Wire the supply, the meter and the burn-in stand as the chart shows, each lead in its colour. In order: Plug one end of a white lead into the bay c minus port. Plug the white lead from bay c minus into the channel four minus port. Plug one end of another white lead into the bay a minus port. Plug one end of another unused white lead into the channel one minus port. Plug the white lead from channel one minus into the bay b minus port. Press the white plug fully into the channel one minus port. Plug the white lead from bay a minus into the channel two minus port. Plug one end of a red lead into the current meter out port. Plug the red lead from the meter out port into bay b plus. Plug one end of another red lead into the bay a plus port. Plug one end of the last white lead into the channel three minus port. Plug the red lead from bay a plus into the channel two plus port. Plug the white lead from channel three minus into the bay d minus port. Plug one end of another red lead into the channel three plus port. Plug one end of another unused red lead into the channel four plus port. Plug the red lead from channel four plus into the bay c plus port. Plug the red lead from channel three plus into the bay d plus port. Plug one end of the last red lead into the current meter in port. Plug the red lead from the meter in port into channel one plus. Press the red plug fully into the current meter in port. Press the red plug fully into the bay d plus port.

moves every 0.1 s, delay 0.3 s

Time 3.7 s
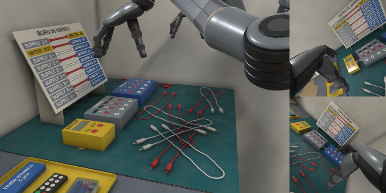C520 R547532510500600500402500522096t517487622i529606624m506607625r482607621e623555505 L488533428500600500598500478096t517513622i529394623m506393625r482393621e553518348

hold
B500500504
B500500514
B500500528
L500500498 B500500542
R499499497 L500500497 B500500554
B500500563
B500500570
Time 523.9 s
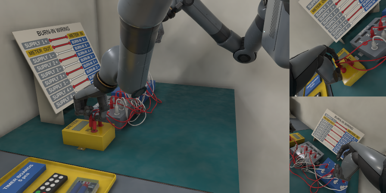C520 R509542521488598485401489511007t518530608i525563609m506544575r487540567e612549525 L464584428497600503590504456006t517470608i525438608m506456575r487460566e513483348

L500498500
L500494500
L499489500e501489501
L499484499
L498480499
L498479500
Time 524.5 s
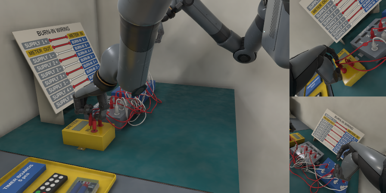C520 R509542521488598485401489511007t518530608i525563609m506544575r487540567e612549525 L464581428497600503590504456007t517470608i525437609m506456575r487460566e513481348

L498483501
L499491501
L500497500
L500499500i500500499
hold
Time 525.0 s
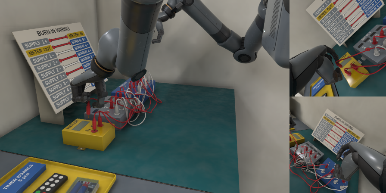C520 R509542521488598485401489511007t518530608i525563609m506544575r487540567e612549525 L463573428497600503590504456007t517470608i525437609m506456575r487460566e514475347

hold
hold
L499500503500501500500t500495500
L497499508500502500500
L496498517500504500500
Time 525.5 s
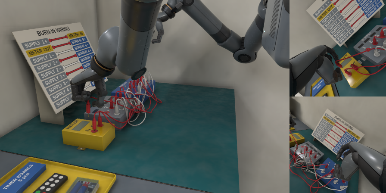C520 R509542521488598485401489511007t518530608i525563609m506544575r487540567e612549525 L463572428497600503590504456007t517470608i525437609m506456575r487460566e514474347

L496498524500506500500t500497500e494498520
L499500531500507500500t500502499e493499525
L503501536500508501500t501499498i500503499m500500498r500500499e493501527
L508503538500508501500t501496497i499506497m500500497r500500497
L510506536500507500500t501493497i499508497m500500497
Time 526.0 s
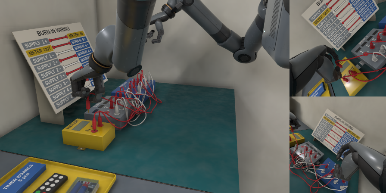C520 R509542521488598485401489511007t518530608i525563609m506544575r487540567e612549525 L461572438497600503586504449002t517465608i525437608m506456575r487460566e512474355

L511509533500506500500m500500497r500500497
L510511529500505500500t501495498i500505498m500500497r500500497
L508513522501504500500t501494498i500506498m500500497r500500497
L506513517501503500500m500500497r500500497
L504510510t501493498m500500497r500500497
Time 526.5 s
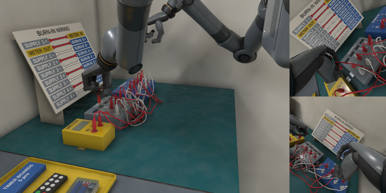C520 R509542521488598485401489511007t518530608i525563609m506544575r487540567e612549525 L466576457497600503579504438000t518462606i525442607m506456571r487460562e509478369

L503506506500501500500t501493497i499506497m500500497
L501503503m500500497r500499498
Lm500500497
L500500500t501494498i499506498m500499498r500499499
Lt501495498i499505498r500499499
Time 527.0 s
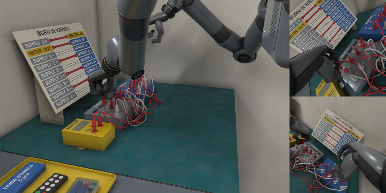C520 R509542521488598485401489511007t518530608i525563609m506544575r487540567e612549525 L468581462498600503576504436000t517461607i525443608m506456566r487459558e508483373

Lr500499499
Lt501496498i500504498r500499499
Lt501498499i500502499r500499500
L502502500i500501500m500501502r500500502
L504504500t500499499m500501503r500501503
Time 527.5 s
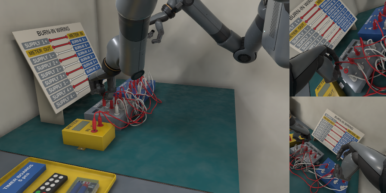C520 R509542521488598485401489511007t518530608i525563609m506544575r487540567e612549525 L468581462498600503576504436000t517462607i525444608m506455564r486458556e508483373

L505504500t500499500m500501504r500501504
L504504500m500500504r500501504
L502504500m500500504
L501504500m500500503r500501503
L500504500m500500503
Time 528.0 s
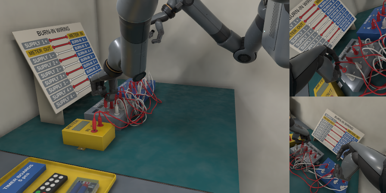C520 R509542521488598485401489511007t518530608i525563609m506544575r487540567e612549525 L469582462498600503576504436000t517461607i525444609m506456568r487459561e508485373

L500504500
L500505499i500501500r500500501
Lm500500501r500500501
Li500500499
L500503500i500499500r500500501
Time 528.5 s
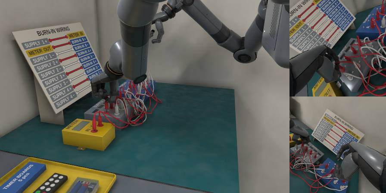C520 R509542521488598485401489511007t518530608i525563609m506544575r487540567e612549525 L470584462497600503576504436000t517461607i525444609m506456572r487459564e508487373

L500503500
L500503500
Li500501500
Lm500500499r500500499
hold
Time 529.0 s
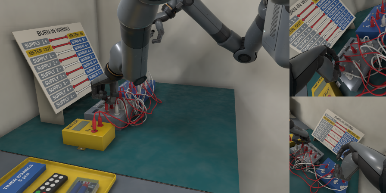C520 R509542521488598485401489511007t518530608i525563609m506544575r487540567e612549525 L470585462497600503576504436000t517461607i525443608m506456573r487459565e508487373

hold
L500504500r500500499
L500507500
L500510499
L500509499
L500511499500500500500i500501500
L500514498t501497499i500503499m500500499r500500499
L500515498m500500497r500499498
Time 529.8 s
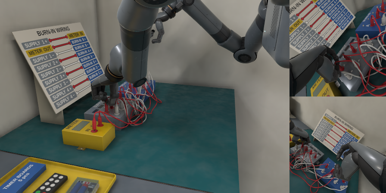C520 R509542521487598485401489511007t518530608i525563609m506544575r487540567e612549525 L470586462497600504576505436000t517461606i525443608m506456572r487459563e508489373

L500514499
L501516499i500503500
L501517499
L501518499m500500501
L501520499r500501501
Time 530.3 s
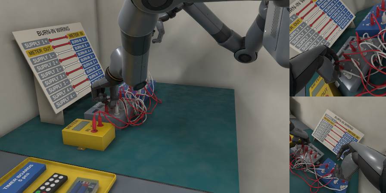C520 R510542520487598485401489511007t518530608i525563609m506544575r487540567e612549525 L469588462496600504576506436000t517462605i525444607m506456569r487459562e508491372

hold
L501521498m500500501
hold
Lr500500501
hold
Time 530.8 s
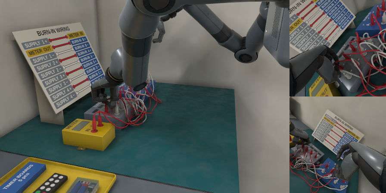C520 R510541520487598485401489511007t518530608i525563609m506544575r487540567e612549525 L469588462495600505576507436000t517462604i525444606m506456571r487459563e508492372

hold
L500515499t501497502i500502502m500500501
L500509500t500503503i500497503m500500502r500500502
L500505500t500509503i501492503m500500504r500500503
L500502500499500498500t500511504i501490503r500500503
L500501500501500496500t500509501i501488503
L500500501504500494500t500504500i501488504
L498500503506500492500i501487504
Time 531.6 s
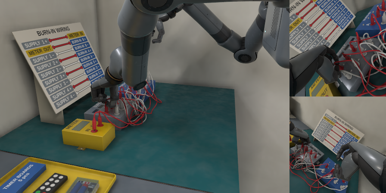C520 R509542521488598485401489511007t518530608i525563609m506544575r487540567e612549525 L469588462497600504576505436001t517467607i525443606m506456574r487460566e508491372

L498500505506500491500i501487504
L498501506506500491500i501487505
L498501506505500492500i501485505
R499502503 L498500507503500495500i501484506
R499502503 Li501483506
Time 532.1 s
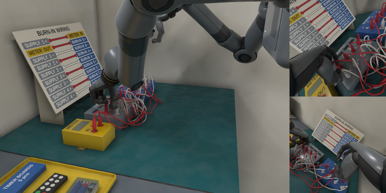C520 R509542520487598485401489510007t518530608i525563609m506544575r487540567e612549525 L470588462509599512577501436009t517473608i525440606m506456575r487459567e508492369

R499502503 Li501482506
Li502481506
L499501508500501500500i502480507
L499500508497501504500i502479507
L499500508493500508500i502477507
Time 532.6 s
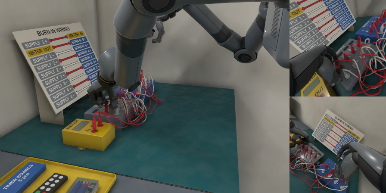C520 R509542520487598486401489510007t518530608i525563609m506544575r487540567e612549525 L470588462514598516577499436009t517473608i525440606m506456575r487459567e508492369

L499502506491500510500i501491502e499495514
R499501500 L500500501493500509500i499510497e500495509
L501498498495500507500i499514496
R500498496 L501499496497500505500i499511497
hold
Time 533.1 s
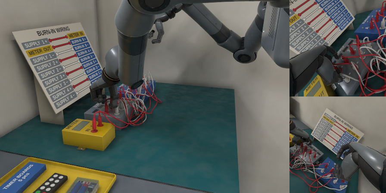C520 R509542522488598485401489511007t518530608i525563609m506544575r487540567e612549525 L469588465501600506576503435017t517474608i527424612m506456575r487459567e508491373

hold
L500501501499500500500
R500500501 L501500501
R501500501 L501499501
L500499500501500499500i500503500
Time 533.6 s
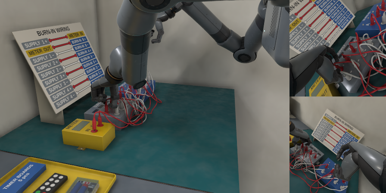C520 R509542521488598485401489511007t518530608i525563609m506544575r487540567e612549525 L469588463497600503576504436011t517473608i526434609m506456575r487459567e508490374

L499497500504500496500t500498500i499505500
L497495499507500492500t500497500
L496496498508500490500t500496500
L497497497507500490500
L498498498505500493500t500502500i500501500
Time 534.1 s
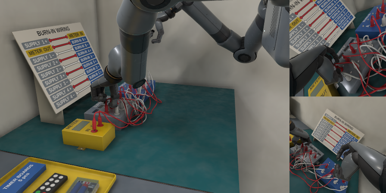C520 R509542521488598485401489511007t518530608i525563609m506544575r487540567e612549525 L469587463502600508577503436008t517472608i525439609m506456575r487459567e508490372

Lt501498498i500505498m500500499r500500499
Lt501500500i500501500m500500501r500501500
Lt500499499i500501499m500499500
Lt499499501i500497501m500500501r500500501
hold
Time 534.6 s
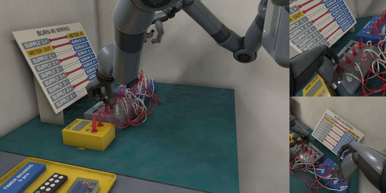C520 R509542521488598485401489511007t518530608i525563609m506544575r487540567e612549525 L468586463512598515577500436003t518469607i525442608m506456575r487460566e508490370

Lt500498501i500502501
L500499499t501498499i500502499m500500499
L500498498t501490496i499509495m500500497r500500498
Lt500499499i500501499m500500499r500500499
L500502499t501493497i500506497m500500499r500500498
L500506500t499502502i500498503m500500501r500500501
L500508500t500500501i500500501r500500501
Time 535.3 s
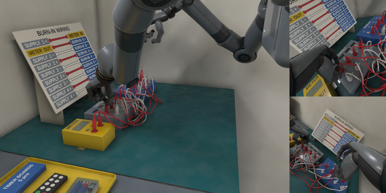C520 R509542521488598485401489511007t518530608i525563609m506544575r487540567e612549525 L469585462512598515577500436000t518463606i525446606m506456573r487460566e508489369

L500510500t501496499i500503500m500500497r500500498
L501511499t501495498
L501511499t501497499i500500502r500500497
Lt501496499i500501502m500500497r500500497
Lt501495499m500500497r500500497
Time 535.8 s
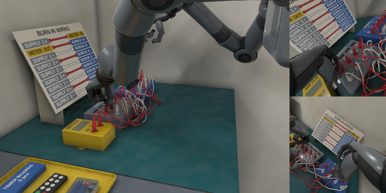C520 R509542521487598485401489511007t518530608i525563609m506544575r487540567e612549525 L468586463512598516577501436000t517464606i525448604m506456572r487460564e508491369

L500511499t501494499i500502502m500500497r500500497
Lm500500497r500500497
Lm500500497
Lr500499498
L501509499t501497499i500499502m500500501r500500501
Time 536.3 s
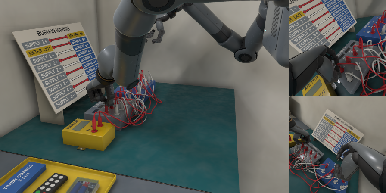C520 R510542521487598485401489511007t518530608i525563609m506544575r487540567e612549525 L468586463512598516577501436000t517464606i525448604m506456567r487460560e508491369

L500506499t500501501i500494504m500500506r500500505
L500504500t500505501i501490504m500500509r500502506
L500501500t500506502i501489505r500500506
L500499499t500505501i501490505
L499494499t500502500i500498501
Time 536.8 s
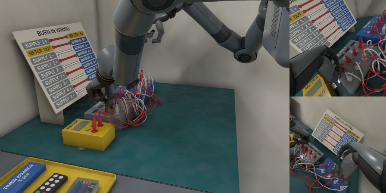C520 R509542521488598485401489511007t518530608i525563609m506544575r487540567e612549525 L468586463512598516577501436000t517465607i525446605m506456571r487460563e508491369

L498490498
L496485496
L494480493
L493477488499499500500
L492477480498497501500
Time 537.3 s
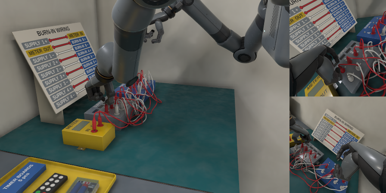C520 R509542521488598485401489511007t518530608i525563609m506544575r487540567e612549525 L467582462512598515577500436006t517470607i525438609m506456575r487460566e508487369

L493480471498495501500e505477483
L494486462498493500500
L494491456498491500500
L495497454499491500500
L496502456500491500500
